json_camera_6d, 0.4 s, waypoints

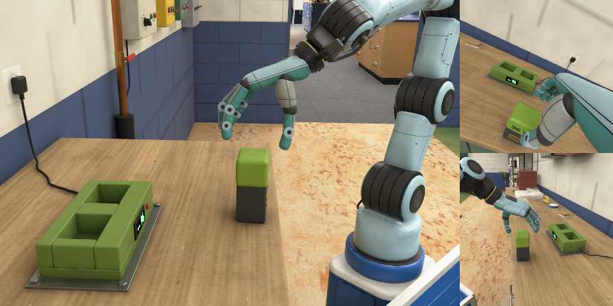R 49 -32 849, -17 97 16, -98 -18 6, 89, tips 17 2 148, 25 109 149, 5 109 149, -15 110 145, -32 110 129. Camera 425, 1 -94 -35
{"arm": {"position": [0.049, -0.032, 0.849], "rotation": [-0.089, 0.142, -0.986, -0.982, -0.180, 0.063], "gripper": 0.089, "thumb": [0.017, 0.002, 0.148], "index": [0.025, 0.109, 0.149], "middle": [0.005, 0.109, 0.149], "ring": [-0.015, 0.110, 0.145], "little": [-0.032, 0.110, 0.129]}}

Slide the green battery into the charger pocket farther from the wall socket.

{"arm": {"position": [0.043, 0.025, 0.858], "rotation": [-0.094, 0.141, -0.986, -0.981, -0.183, 0.068], "gripper": 0.089, "thumb": [0.017, 0.002, 0.148], "index": [0.025, 0.109, 0.149], "middle": [0.005, 0.110, 0.149], "ring": [-0.015, 0.110, 0.145], "little": [-0.033, 0.112, 0.128]}}
